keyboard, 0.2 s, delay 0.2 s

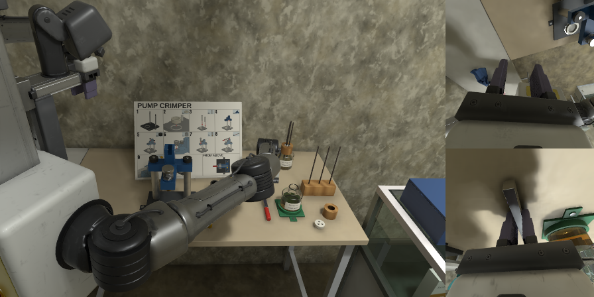R 192 745 917, 1 98 -21, 100 0 5, 12. L -387 364 877, 0 100 0, 90 0 -44, 42. Base. Camera 763, 3 52 85, 100 -6 0

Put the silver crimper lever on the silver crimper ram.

R> a7 r33 s2 x12
